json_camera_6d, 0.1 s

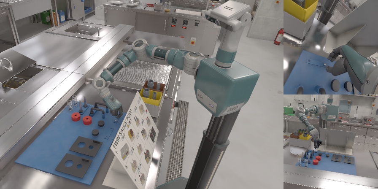R -159 123 1260, -7 82 57, 88 32 -36, 21, tips 15 28 124, 23 65 125, 6 65 125, -10 40 66, -21 39 59. Base. Camera 892, 8 -82 -57
{"arm": {"position": [-0.159, 0.123, 1.260], "rotation": [0.475, -0.477, 0.740, 0.877, 0.323, -0.355], "gripper": 0.021, "thumb": [0.015, 0.028, 0.124], "index": [0.023, 0.065, 0.125], "middle": [0.006, 0.065, 0.125], "ring": [-0.010, 0.040, 0.066], "little": [-0.021, 0.039, 0.059]}, "base": [0.000, 0.000, 0.000]}

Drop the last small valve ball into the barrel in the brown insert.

{"arm": {"position": [-0.160, 0.132, 1.266], "rotation": [0.475, -0.473, 0.742, 0.877, 0.327, -0.354], "gripper": 0.022, "thumb": [0.015, 0.029, 0.125], "index": [0.023, 0.065, 0.125], "middle": [0.006, 0.064, 0.125], "ring": [-0.010, 0.041, 0.065], "little": [-0.021, 0.039, 0.059]}, "base": [0.000, 0.000, 0.000]}
